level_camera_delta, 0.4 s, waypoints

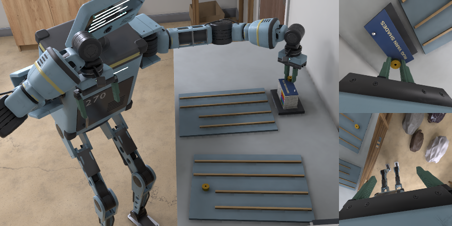R -281 725 1043, 0 100 0, -77 0 -64, 110. L 440 987 1524, 0 100 0, -68 0 73, 25. Base. Camera 1088, -5 59 80, 100 9 0

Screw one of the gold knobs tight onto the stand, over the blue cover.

R500500500 L499500501500582500495
